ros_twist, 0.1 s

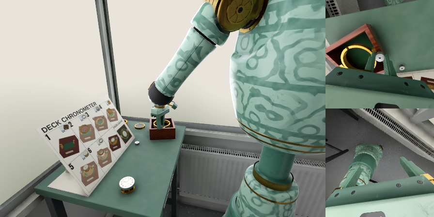R 263 -171 159, 1 0 -100, 28 -96 0, 110. L 430 346 85, 0 0 -100, -67 75 0, 23. Base. Camera -397 492 517, 92 -18 -36, -20 -98 -2

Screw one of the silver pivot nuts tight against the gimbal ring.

right_twist: {linear: {x: 0.000, y: 0.000, z: 0.000}, angular: {x: 0.00, y: 0.00, z: 0.00}}
right_gripper: {position: 0.110}
left_twist: {linear: {x: -0.006, y: 0.003, z: 0.001}, angular: {x: 0.00, y: 0.00, z: -0.04}}
left_gripper: {position: 0.036}
cmd_vel: {linear: {x: 0.000, y: 0.000}, angular: {z: 0.00}}
